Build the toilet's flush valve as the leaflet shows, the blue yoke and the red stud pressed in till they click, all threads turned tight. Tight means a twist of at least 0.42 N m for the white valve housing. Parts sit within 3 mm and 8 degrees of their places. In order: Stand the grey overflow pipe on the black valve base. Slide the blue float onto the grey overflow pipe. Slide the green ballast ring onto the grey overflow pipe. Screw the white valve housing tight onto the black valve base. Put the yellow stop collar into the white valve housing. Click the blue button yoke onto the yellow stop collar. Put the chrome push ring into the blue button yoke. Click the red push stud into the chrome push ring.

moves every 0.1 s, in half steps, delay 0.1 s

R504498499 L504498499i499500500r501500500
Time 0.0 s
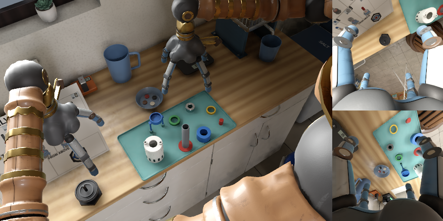C554 R506709441500600500431500428195t500390679i609500679m500609679r391500679e610647448 L421685352500600500569500572195t500610679i610500679m500390679r390500679e450624252

R512498502500502500500 L508498501t500494500i494500500m500506500r506500500
R526498505500506500500 L513500505500502500500t500488500i488500500m500512500r512500500
R546500508500510500500 L524504511t500489500i489500500m500511500r512500500
R564500510500512500500 L531506513500502500500t500492500i489500500m500511500r511500500
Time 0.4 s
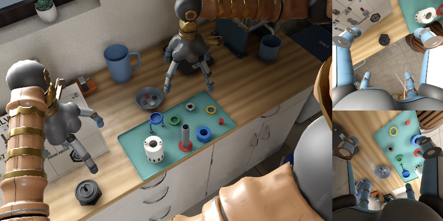C554 R511709442500600500428500431195t500390679i609500679m500609679r391500679e615648447 L423685353500600500570500572178t500599679i598500679m500401679r402500679e450625252

R582500515500516500500 L541506517500504500500t500494500i489500500m500511500r511500500
R597498520500520500500 L546508519499504502500t500495500i489500500m500511500r511500500
R606500519498522499500 L553512523499504502500t500494500i489500500m500511500r511500500e500510523
R608500520499524497500e593508485 L560514528500504500500t500493500i489500500m500511500r511500500e499510525
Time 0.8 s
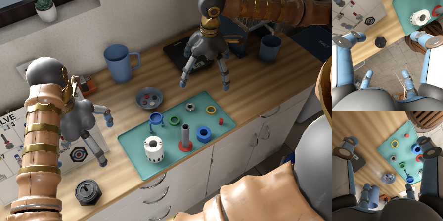C554 R528709445499600500420499440195t500390679i609500679m500609679r391500679e629653444 L431687357500600500571500570159t500592679i587500679m500413679r414500679e451627254

R608500520501524498500e597482503 L564516529t500492500i489500500m500511500r511500500e502516529
R609500522501522498500e599480497 L563516531500502500500t500491500i489500500m500511500r511500500
R611500523499522497500e594492476 L566516530500504500500t500491500i488500500m500512500r512500500
R610500520497524497500e589498466 L566516528500504500500t500491500i488500500m500512500r512500500
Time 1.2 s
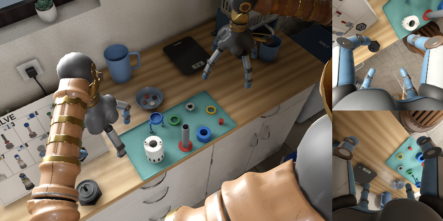C554 R555709451499600501409499458195t500390679i609500679m500609679r391500679e659652439 L447692365500600500573501568132t500580679i571500679m500428679r429500679e452631261

R610498519499524497500e592474482 L564516529501504498500t500491500i488500500m500512500r512500500
R608498518499522497500e597450497 L564516529501504498500t500491500i488500500m500512500r512500500
R608498520499522497500e596434505 L564516529500504500500t500489500i488500500m500512500r512500500
R603500520499522497500e589440494 L566518530500504500500t500488500i489500500m500511500r506500500
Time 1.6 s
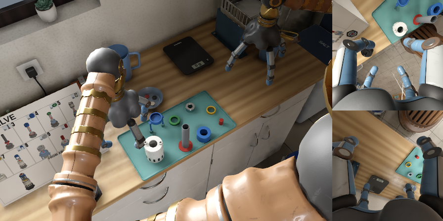C554 R578709455499600501403500475195t500390679i609500679m500609679r391500679e681643435 L461696372500600500575500566105t500568679i557500679m500443679r444500679e454636268

R591500518498520499500e576440496 L566518528t500488500i494500500m500506500r506500500
R574498512498516499500e560452492 L564516528502504501500t500487500i497500500m500504500r504500500
R554498509498512499500e539470491 L563516527t500496499i493500498m500507498r508500498
R537498505498508499500e524474498 L563516527500504500500t500488496i480500493m500520493r521500493
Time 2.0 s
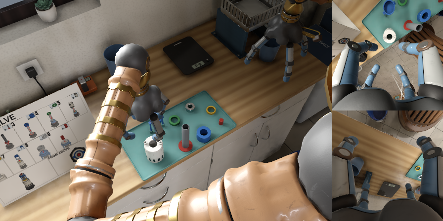C554 R595709459499600500401499487195t500390679i609500679m500609679r391500679e696633432 L476700379500600500577500564082t500553679i549500679m500451679r450500679e457640277

R521498501e511480506 L563518527t500497499i498500499m500502499r502500499
L563518527501504498500t500491498i493500498m500507498r507500498
L563516527t500502502i511500504m500489504r489500504
L561514526502504501500
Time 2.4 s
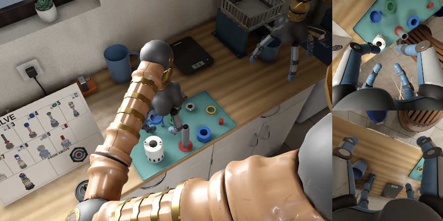C554 R598709459500600500401500489195t500390679i609500679m500609679r391500679e699630432 L489704386500600499578500562067t500546677i541500676m500459677r459500676e460644286

L558516523502504501500e515512541
L552514521502504501500e512508538
L543516518e514510531
L532522512501502498500e515510523
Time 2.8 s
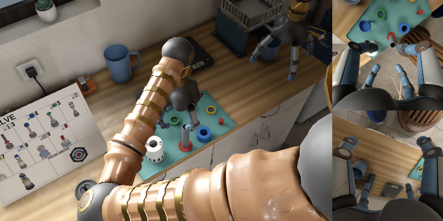C554 R598709459500600500401500489195t500390679i609500679m500609679r391500679e698630432 L501708391499600500580501560079t500549679i549500679m500451679r451500679e464647295

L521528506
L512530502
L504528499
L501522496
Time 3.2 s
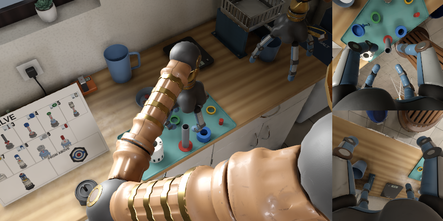C554 R598709459500600500401500489195t500390679i609500679m500609679r391500679e698630432 L504714393500600499580500560079t500549679i549500679m500451679r451500679e467650296

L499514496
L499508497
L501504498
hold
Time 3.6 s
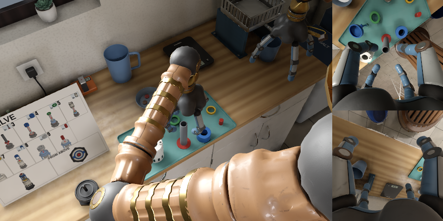C554 R598709459500600500401500489195t500390679i609500679m500609679r391500679e698630432 L504717393500600500580500560079t500549679i549500679m500451679r451500679e467651295

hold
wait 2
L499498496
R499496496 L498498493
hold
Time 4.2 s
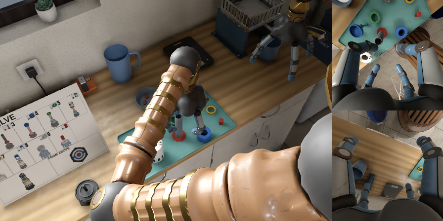C554 R598709459500600500401500489195t500390679i609500679m500609679r391500679e698630432 L504717393500600500580500560079t500549679i549500679m500451679r451500679e467651295

hold
L501498498i499500500m500501500r501500500
R501498496 L495500507t500494500i493500500m500507500r507500500
L490502516t500488500i488500500m500512500r512500500e494490521
L484502526t500488500i487500500m500513500r513500500
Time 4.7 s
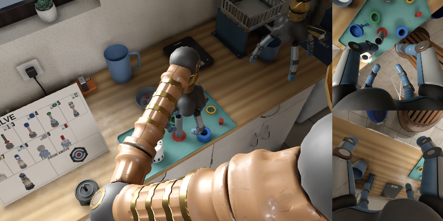C554 R598709459500600500401500489195t500390679i609500679m500609679r391500679e698630432 L504717393500600500580500560076t500548679i547500679m500453679r452500679e467650295

L480502533t500497499i495500498m500505498r505500498
L482504532t500488495i482500492m500518492r518500492
L485504524t500496500i497500500m500503500r503500500
L490500516t500492497i488500496m500512496r512500496
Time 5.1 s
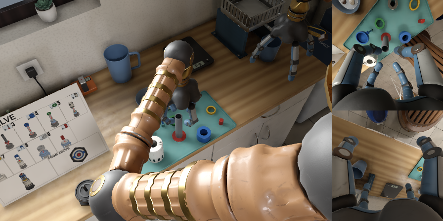C554 R598709459500600500401500489195t500390679i609500679m500609679r391500679e698630432 L499718401500600499580500560042t500533676i530500675m500470675r470500675e467648303

L495498507t500485493i478500489m500522489r522500489
Lt500501501i501500501m500499501r499500501
L499500497t500498500i497500499m500503499r503500499
Lt500511506i517500509m500483509r483500509
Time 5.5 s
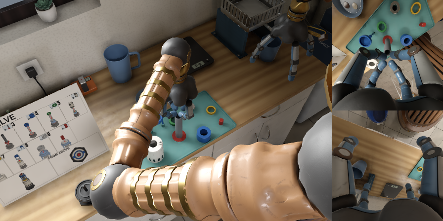C554 R598709459500600500401500489195t500390679i609500679m500609679r391500679e699630432 L498718403500600500580500560020t500523673i517500670m500483670r483500670e467648304

Lm500488505r488500505
L499500497t500504503i506500505m500494505r494500505
L499512497t500499500i499500500m500501500r501500500e499496504
L499528496t500490496i485500493m500515494r514500494
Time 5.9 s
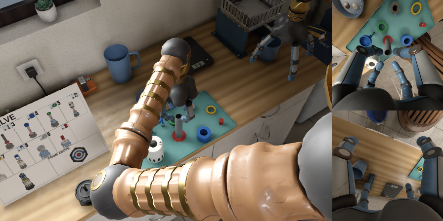C554 R598709459500600500401500489195t500390679i609500679m500609679r391500679e699630432 L498719403500600500580500560044t500533679i531500679m500469679r469500679e467648304

L499544496t500499500i497500499m500502499r502500499
L499552496t500494497i490500496m500509496r510500496
L501548498t500503502i507500503m500493503r494500503e509510503
L501538498t500500501i501500501m500500501r500500501
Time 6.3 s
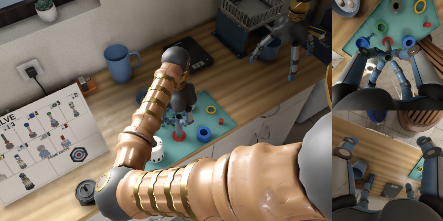C554 R598709459500600500401500489195t500390679i609500679m500609679r391500679e699630432 L498729403500600499580500560029t500526676i522500675m500478675r478500675e470651303

L499524496t500497499i496500498m500504498r503500498
L499512496t500501501i504500502m500496502r496500502
hold
L501500498i507500503
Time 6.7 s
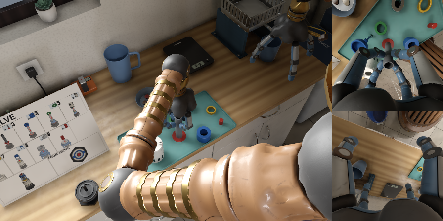C554 R598709459500600500401500489195t500390679i609500679m500609679r391500679e699630432 L498734403500600500580500560032t500527678i525500677m500475677r475500677e470652303

Li503500501
hold
Lt500496500i496500500m500504500r504500500
Lt500495500i495500500m500505500r505500500
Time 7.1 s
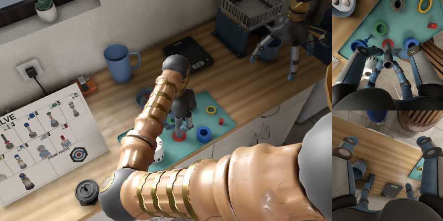C554 R598709459500600500401500489195t500390679i609500679m500609679r391500679e699630432 L498734403500600500580500560037t500528679i529500679m500472679r472500679e471652303

Lt500495500i495500500m500505500r505500500
Lt500495500i495500500m500505500r505500500
Lt500495500i495500500m500505500r505500500
Lt500495500i495500500m500505500r505500500
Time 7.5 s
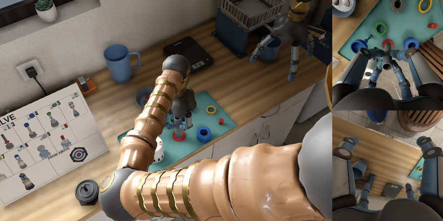C554 R598709459500600500401500489195t500390679i609500679m500609679r391500679e699630432 L498734403500600500580500560025t500522679i523500679m500477679r478500679e471652303

Lt500498499i497500499m500503499r503500499
Lt500491494i486500492m500514492r514500492
Lt500484490i476500485m500524485r524500485
Lt500480488i472500481m500529481r528500481
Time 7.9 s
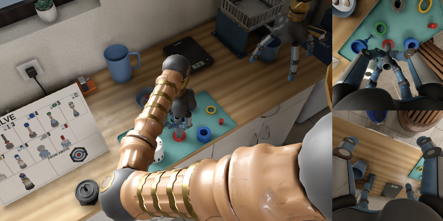C554 R598709459500600500401500489195t500390679i609500679m500609679r391500679e699630432 L498734403500600500580500560021t500520678i521500679m500479679r480500679e471652303

L501494496t500481489r527500483
L501482496i473499483m499527483
L499466497
L496446494r526501483
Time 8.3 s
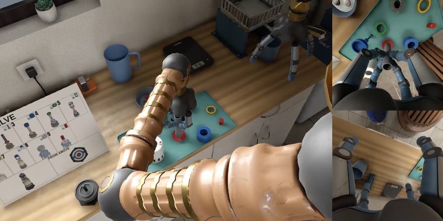C554 R598709459500600500401500489195t500390679i609500679m500609679r391500679e699630432 L498730403500600500580500560021t500520678i521500678m501480678r480500678e470651303

L491430490e477478500
L479418482e469470493
L462416471e464468481
L445426457e464470464
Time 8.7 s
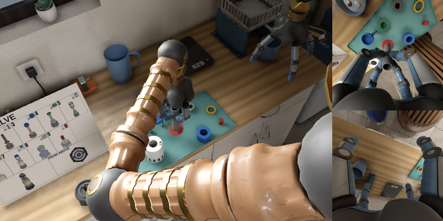C554 R598709459500600500401500489195t500390679i609500679m500609679r391500679e699630432 L493713400500600501580500560021t500520678i520500678m500480678r480500678e463646299

L432444448e467474450
L419464441e471476440
L415478435e477478434
L413486435e480478433
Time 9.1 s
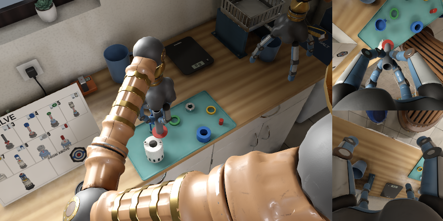C554 R598709459500600500401500489195t500390679i609500679m500609679r391500679e699630432 L476704388500600501580500559021t500520678i520500678m500480678r480500678e457641285

L415490435e483480436
L414492437e486480438
L412490436e488476440
L413492435e489476441
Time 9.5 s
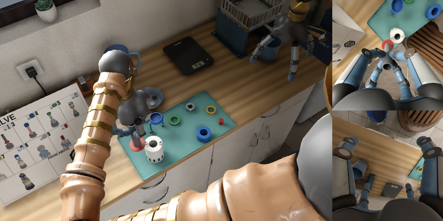C554 R598709459500600500401500489195t500390679i609500679m500609679r391500679e699630432 L457702374500600500580500559021t500520678i520500678m500480678r480500678e454636269

L413492435e492476446
L415490435e493476449
L415490435e494476453
L414492437e494476457
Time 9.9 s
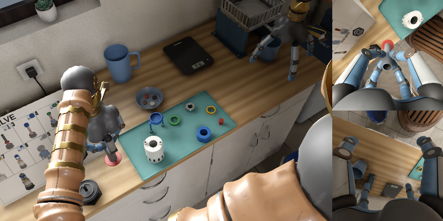C554 R598709459500600500401500489195t500390679i609500679m500609679r391500679e699630432 L437701359500600500580500560021t500520678i520500678m500480678r480500678e453631256

L418492438e497476463
L425494443e496478469
L435504451e498486476
L450520463e502498488
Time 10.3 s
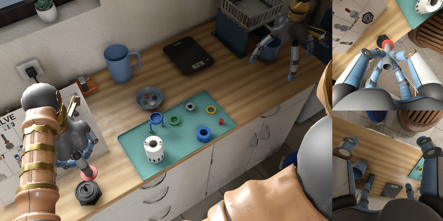C554 R598709459500600500401500489195t500390679i609500679m500609679r391500679e699630432 L420701347501600500580499559021t500520678i520500678m500480678r480500678e453627248

L467534473e506506496
L486540486e507512505
L496538494e506514506
L501526498
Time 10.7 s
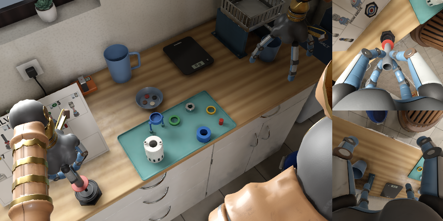C554 R598709459500600500401500489195t500390679i609500679m500609679r391500679e699630432 L415709344501600500580500560021t500520678i520500678m500480678r480500678e455629247

L503514499i473498483m498527483r526502483
hold
hold
hold
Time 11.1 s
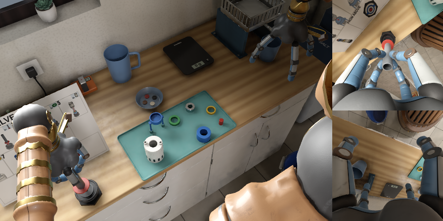C554 R598709459500600500401500489195t500390679i609500679m500609679r391500679e699630432 L416711344500600500580500560021t500520678i520500678m500480678r480500678e455630248

hold
L503498499
L504498501
hold
hold
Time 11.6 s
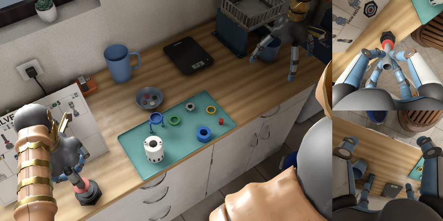C554 R598709459500600500401500489195t500390679i609500679m500609679r391500679e699630432 L416711344500600500580500560021t500520678i520500678m500480678r480500678e455630248

L504504501
L504510506
L502516505
L502518501
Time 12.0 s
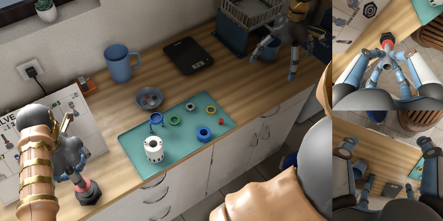C554 R598709459500600500401500489195t500390679i609500679m500609679r391500679e699630432 L416714345500600500580500560021t500520678i520500678m500480678r480500678e455631249

L503526499
L503534499e503510510
L503536497e503510510
L501530496e505510508
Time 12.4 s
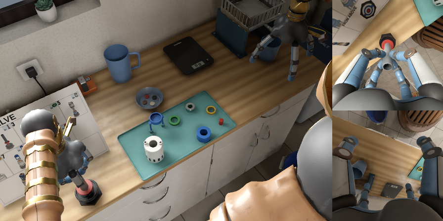C554 R598709459500600500401500489195t500390679i609500679m500609679r391500679e699630432 L416721345500600500580500560021t500520678i520500678m500480678r480500678e457634250

L501520498
L501510498t500481488i473500483m499526483
L501504498
hold
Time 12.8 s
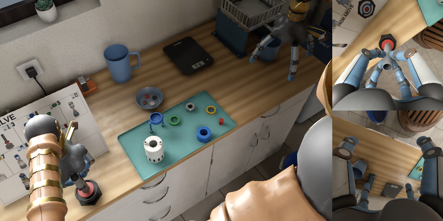C554 R598709459500600500401500489195t500390679i609500679m500609679r391500679e699630432 L416724345500600500580500560021t500520678i520500678m500480678r480500678e457635251

hold
Lt500485492i479499488m500520488r520501488
Lt500495498i493500497m500507497r507500497
Lt500501500i501500500m500499500r499500500
Lt500501500i501500500m500499500r499500500
Lt500501499i501500499m500499499r499500499
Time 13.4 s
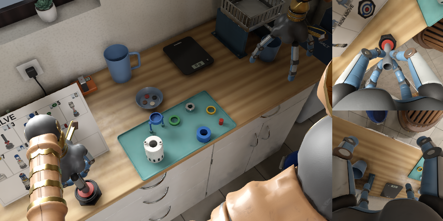C554 R598709459500600500401500489195t500390679i609500679m500609679r391500679e699630432 L416724345500600500580500560025t500523679i523500679m500478678r478500679e457635251

Lt500502499i502500499m500498499r498500499
Lt500506500i506500500m500494500r494500500
L503498499t500512500i512500500m500487500r487500500
L503486499t500516501i516500501m500484501r484500501
L503470497t500517501i518500501m500482501r482500501
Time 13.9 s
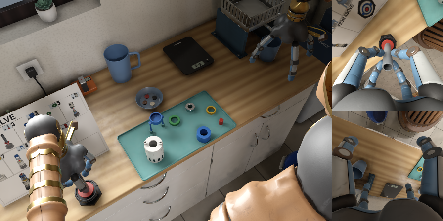C554 R598709459500600500401500489195t500390679i609500679m500609679r391500679e699630432 L416724345500600500580500560043t500532678i531500678m500469678r469500678e457635251

L504452499t500513501i514500501m500486501r486500501
L511442504t500507500e486478497
L526446511m500496500e487480502
L542458519e493494508
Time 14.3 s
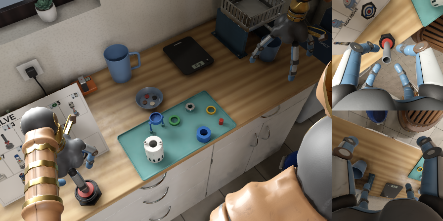C554 R598709459500600500401500489195t500390679i609500679m500609679r391500679e699630432 L418713346500600500580500560074t500547679i547500679m500453679r453500679e455631249

L559480530e498506516
L574498537e502516524
L585510541e508524531
L590518545e510530536
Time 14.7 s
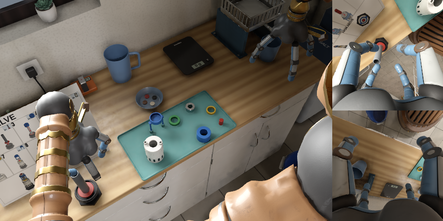C554 R598709459500600500401500489195t500390679i609500679m500609679r391500679e699630432 L432710353500600500580500560075t500548679i547500679m500453679r453500679e456634253

L590520545e511530540
L591522543e513530541
L591520543e513530545
L591520543e515532548
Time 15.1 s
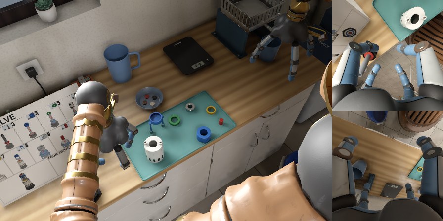C554 R598709459500600500401500489195t500390679i609500679m500609679r391500679e699630432 L452715364500600500580500560075t500548679i547500679m500453679r453500679e459641261

L590520545e516530550
L590520545e519530554
L590520545e521530554
L591520543e523528555
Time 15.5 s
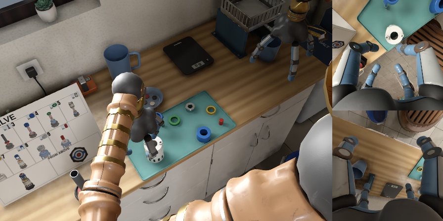C554 R598709459500600500401500489195t500390679i609500679m500609679r391500679e699630432 L472719375500600500580500560075t500548679i547500679m500453679r453500679e463648273

L591520543e526528558
L589520543e528526559
L591522543e529526560
L589520543e533524561
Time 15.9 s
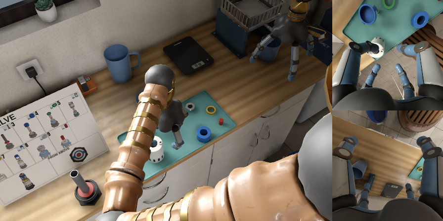C554 R598709459500600500401500489195t500390679i609500679m500609679r391500679e699630432 L492724386500600499580500560075t500548679i547500679m500453679r453500679e469654286

L589520543e535524562
L589520543e537522562
L581522540e536518558
L571526534e537516550
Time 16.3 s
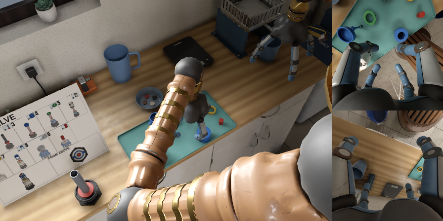C554 R598709459500600500401500489195t500390679i609500679m500609679r391500679e698630432 L512729396500600499580501560075t500548679i547500679m500453679r453500679e478659300

L552540525e532514535
L535550515e526514522
L517548506e520512509
L504540499e513508500
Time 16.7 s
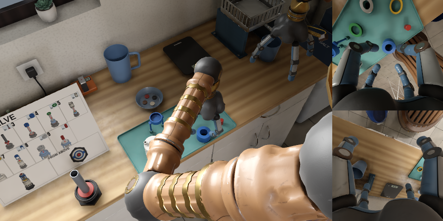C554 R598709459500600500401500489195t500390679i609500679m500609679r391500679e698630432 L522739402500600499580501560075t500548679i547500679m500453679r453500679e484662306

L499526497
L499514496
L501506496
hold
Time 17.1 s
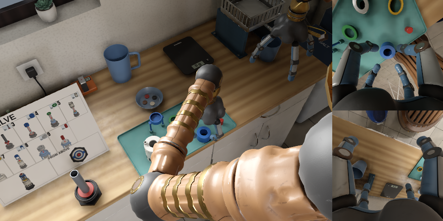C554 R598709459500600500401500489195t500390679i609500679m500609679r391500679e698630432 L523744402500600500580500560075t500548679i547500679m500453679r453500679e485663305

hold
hold
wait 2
L498498495
hold
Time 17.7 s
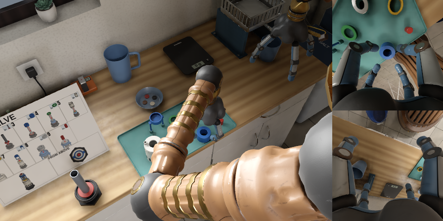C554 R598709459500600500401500489195t500390679i609500679m500609679r391500679e698630432 L522744402500600500580500560075t500548679i547500679m500453679r453500679e485663305

hold
hold
L501508498500502500500t500499500i499500500m500501500r501500500
L501518498500506500500t500494498i491500497m500508498r509500497
L501528498t500498500i497500500m500502500r503500500
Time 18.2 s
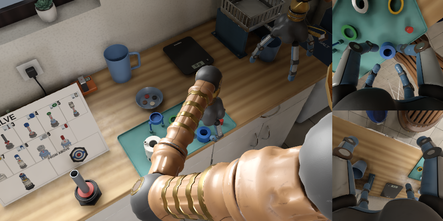C554 R598709459500600500401500489195t500390679i609500679m500609679r391500679e698630432 L522745402500600500581500559075t500547679i547500679m500453679r453500679e485663305

L499532497500502500500t500497499i495500499m500504499r505500499
L499528497t500490497i486500496m500513496r513500496e504500508
L501520498t500499500i498500500m500501500r502500500
L499512497t500495499i492500498m500508498r508500498
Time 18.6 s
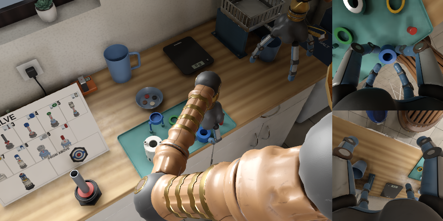C554 R598709459500600500401500489195t500390679i609500679m500609679r391500679e698630432 L522752402500600499582500557056t500539677i536500676m500463676r464500676e486663306

L501508496t500505503i509500503m500493503r492500503
Lt500504501i509500502r493500502
Lt500504501i510500502r492500502
Li503500500r497500500
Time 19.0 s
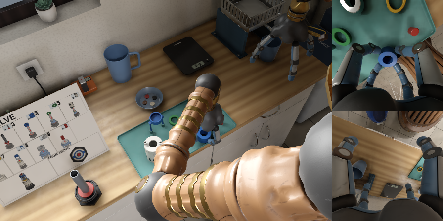C554 R598709459500600500401500489195t500390679i609500679m500609679r391500679e698630432 L523754402500600499582500557065t500543679i543500679m500458679r458500679e487664306

L499498497i499500500r499500500
Lt500498500i497500500m500503500r503500500
Lt500496500i495500500m500505500r505500500
Lt500496500i495500500m500505500r505500500
